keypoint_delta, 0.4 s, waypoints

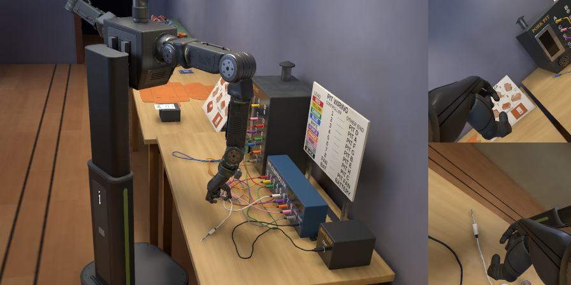R 73 892 1424, 31 95 5, -95 32 -3, 13, tips 14 21 90, 14 58 91, 5 36 62, -8 34 55, -18 33 50. L -215 640 2286, 33 94 8, -92 34 -21, 13, tips 14 -22 90, 14 -58 92, 5 -37 62, -8 -34 55, -18 -33 50. Base. Camera 994, 2 42 91, 100 -5 0

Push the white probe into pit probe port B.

R522528534425510409432493422t500501500i499500501m500500498r500499501l501500499 L500500500505499501497501499t500500500i500501500m500500499r500500500l500500500 B500500500
